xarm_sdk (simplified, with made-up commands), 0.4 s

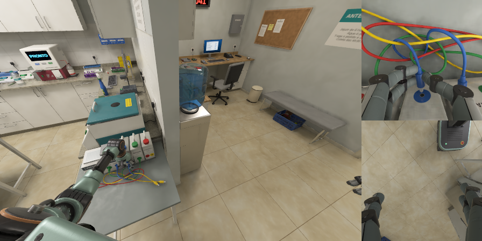R 395 -488 1302, 0 0 -100, 0 100 0, 126, tips 0 -75 146, 12 74 147, -12 74 147. L 457 484 877, 0 0 -100, -47 88 0, 5, tips 0 8 142, 12 -14 145, -12 -14 147. Base. Head 15 40. Camera 135 21 1655, 74 20 -64, 26 -97 0
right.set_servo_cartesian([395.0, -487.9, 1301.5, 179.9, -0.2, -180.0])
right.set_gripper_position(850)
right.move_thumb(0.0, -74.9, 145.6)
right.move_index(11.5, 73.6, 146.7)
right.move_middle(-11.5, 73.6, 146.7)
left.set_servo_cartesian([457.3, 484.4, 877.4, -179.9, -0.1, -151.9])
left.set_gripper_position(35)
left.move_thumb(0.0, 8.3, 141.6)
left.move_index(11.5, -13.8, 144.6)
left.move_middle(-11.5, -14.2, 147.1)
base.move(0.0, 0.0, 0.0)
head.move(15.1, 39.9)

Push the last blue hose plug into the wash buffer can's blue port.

right.set_servo_cartesian([394.8, -487.8, 1301.6, 180.0, -0.1, -180.0])
left.set_servo_cartesian([470.4, 494.2, 877.2, -179.9, 0.0, -152.4])
left.set_gripper_position(0)
left.move_thumb(0.0, -22.0, 120.8)
left.move_index(11.5, 10.3, 132.4)
left.move_middle(-11.5, 18.0, 129.7)
base.move(0.0, 0.1, 0.0)
